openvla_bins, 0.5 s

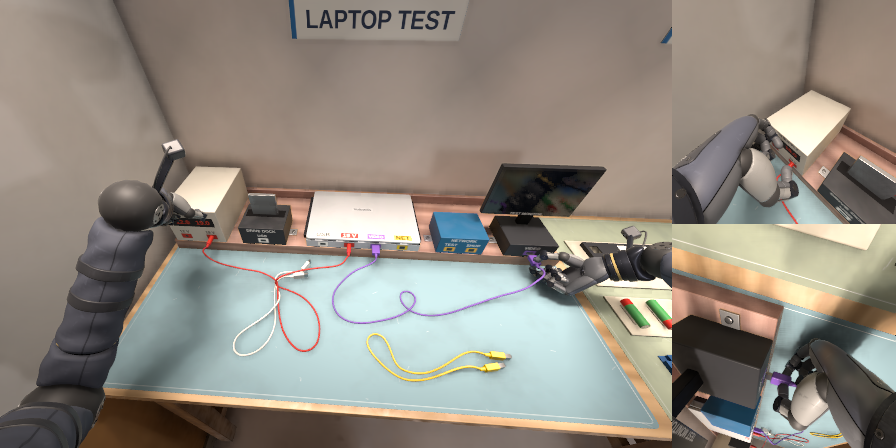R 486 96 678, -88 -24 41, 8 77 63, 1, tips 17 35 106, 18 56 108, 6 45 63, -11 43 56, -22 42 51. L -314 -28 602, 29 25 92, 86 35 -37, 16, tips 17 -26 106, 17 -69 108, 6 -44 74, -10 -40 66, -21 -39 60. Base. Camera 1406, 0 -72 -69

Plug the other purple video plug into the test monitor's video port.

128 125 131 128 128 128 1 128 128 128 128 128 128 128 128 128 128 128 128 128 128 128 128 128 128 128 128 128 43 128 128 128 128 128 128 128 128 128 128 128 128 128 128 128 128 128 128
